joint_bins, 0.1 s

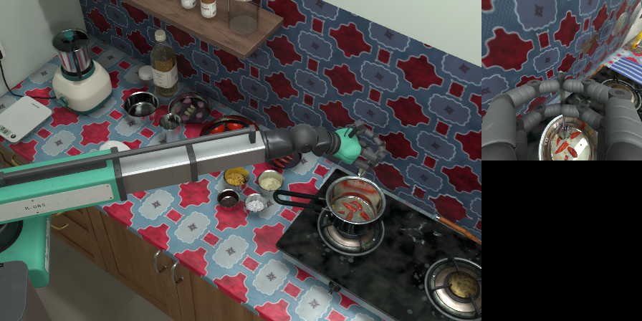R joints 85 154 154 -2 -26 92, 134 -1005 1192, 6 -89 -44, -100 -7 -1, 4, tips 19 -10 130, 18 10 131, -18 5 128, -18 -8 131. Torso joints 970. Camera -875 -470 2481, 62 -10 -78, -16 -99 0

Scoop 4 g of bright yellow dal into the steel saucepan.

125 126 126 128 121 129 0 128 128 128 128 128 128 128 128 128 128 128 128 128
